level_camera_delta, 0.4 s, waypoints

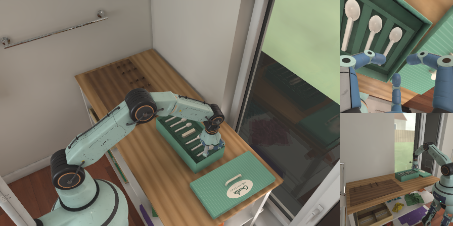R 187 1158 823, 1 100 -1, 57 -1 -82, 43, tips 0 -30 133, 25 15 133, -25 15 132. Base. Camera 1274, 0 73 68, 100 0 0

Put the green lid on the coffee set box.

R605529385495506497501t500499500i501500500m499500500 B500500500
